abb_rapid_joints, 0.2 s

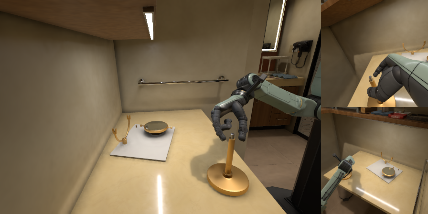R joints 9 -2 118 39 -68 23, 587 104 165, 19 76 -62, 97 -22 2, 22, tips 19 28 148, 20 87 150, 8 52 84, -13 50 74. Torso joints 668. Base. Camera 886 499 426, -17 -93 -33, -98 19 -4
MoveAbsJ [9.2,-2.1,118.1,39.2,-68.1,23.2], vmax, fine, tool0;
g_MoveTo 22.4;
Set_thumb [18.6,27.7,148.3];
Set_index [19.7,86.6,149.6];
Set_middle [8.3,51.9,84.1];
Set_ring [-13.5,49.9,73.7];
Set_torso [667.9];
Set_base [0.0,0.0,0.0];

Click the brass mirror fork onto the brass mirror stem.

MoveAbsJ [9.2,-0.9,124.2,33.3,-73.8,25.4], vmax, fine, tool0;
g_MoveTo 26.5;
Set_thumb [19.2,25.0,148.6];
Set_index [19.5,88.5,149.8];
Set_middle [8.3,52.2,88.3];
Set_ring [-13.5,49.0,78.5];
Set_base [0.1,0.0,0.0];
